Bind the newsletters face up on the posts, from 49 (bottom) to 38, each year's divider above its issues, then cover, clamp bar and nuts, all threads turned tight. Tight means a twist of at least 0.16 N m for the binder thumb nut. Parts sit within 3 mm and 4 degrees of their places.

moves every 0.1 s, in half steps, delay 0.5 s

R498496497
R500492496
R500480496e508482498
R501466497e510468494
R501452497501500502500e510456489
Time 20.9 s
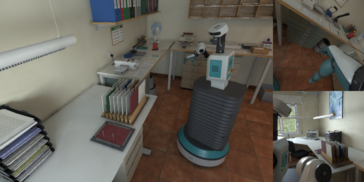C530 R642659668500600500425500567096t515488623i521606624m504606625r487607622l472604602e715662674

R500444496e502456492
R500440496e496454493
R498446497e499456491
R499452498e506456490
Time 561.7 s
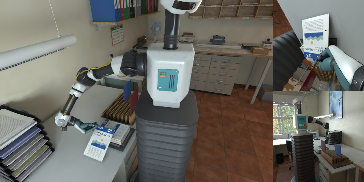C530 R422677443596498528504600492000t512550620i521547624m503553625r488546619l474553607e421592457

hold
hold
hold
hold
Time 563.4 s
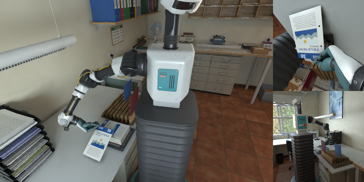C530 R422681447597498523503600498000t512550620i521547624m503553625r488546619l474553607e423595458

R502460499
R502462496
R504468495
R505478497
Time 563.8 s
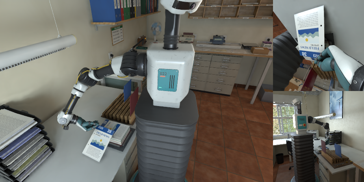C530 R422678447597498523503600498000t512550620i521547624m503553625r488546619l474553607e421592458

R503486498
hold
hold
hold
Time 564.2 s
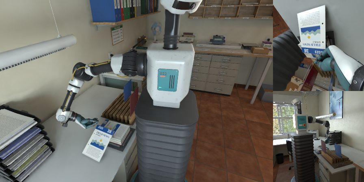C530 R422672447597498523503600498000t512550620i521547624m503553625r488546619l474553607e417582456

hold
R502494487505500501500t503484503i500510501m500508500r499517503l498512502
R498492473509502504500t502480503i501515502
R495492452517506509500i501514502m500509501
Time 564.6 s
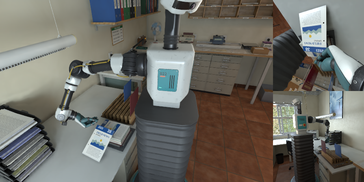C530 R422670447597498523503600498000t512550620i521547624m503553625r488546619l474553607e415578453

R490490436522508513500i500509501m501505501r500505500
R484490419527512519500
R480488407529516522500
R477490402530520524500t501500501i499500500
R474488401529524525500
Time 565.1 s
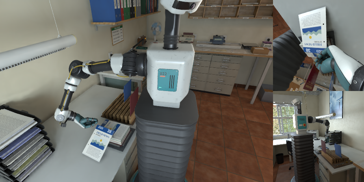C530 R422669444598498522501600502006t514537623i522557625m503560625r488561622l473563609e415578453

R474488404526528529500
R471484408524528530500
R471482415522528526500
R475482426518526522500
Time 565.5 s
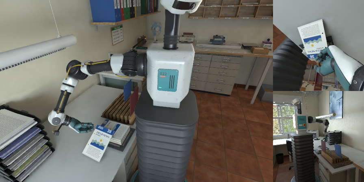C530 R418669428599507514490597521017t514531623i522563626m504563626r488563622l472565609e413577449

R482486446513520518500
R489488465508514514500
R496492481504508507500
hold
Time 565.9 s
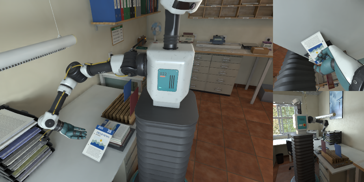C530 R411668409597525499478589540017t515531624i521563626m504563626r488563622l472565609e413579446

hold
hold
hold
hold
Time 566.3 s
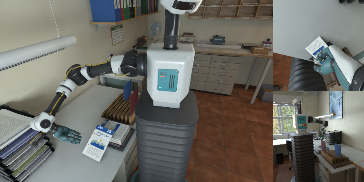C530 R407666398593536490474582551017t515531624i521563626m504563626r488563622l472565609e413582445

hold
R504496502
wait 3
B500501497
B500504489
B500508476
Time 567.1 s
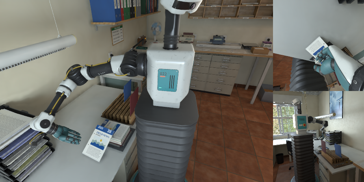C530 R407666398593536489474582551017t515531624i521563626m504563626r488563622l472565609e413582445

B500512463
B501516451
B501520441
B501523433
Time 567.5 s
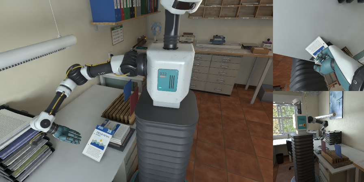C530 R407666399593536489475582551017t515531624i521563626m504563626r488563622l472565609e413582445

B501525427
R503496501 B502526422
B502526420
B502526420
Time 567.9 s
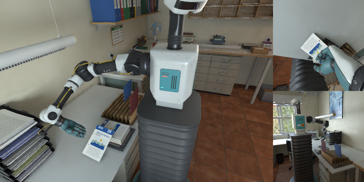C530 R411666412591536478481582554017t515531624i521563626m504563626r488563622l472565609e421581456

B501525424
B501524428
B501521437
B501518445
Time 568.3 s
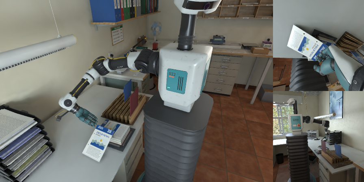C530 R423666436584536459493582557017t515531624i521563626m504563626r488563622l472565609e441582475

B501515456
B500511469
B500506482
hold
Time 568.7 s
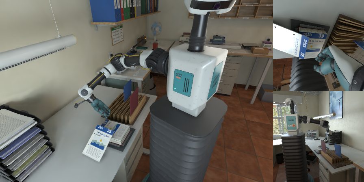C530 R440666457573536442505582557017t515531624i521563626m504563626r488563622l472565609e466582491

hold
hold
hold
hold
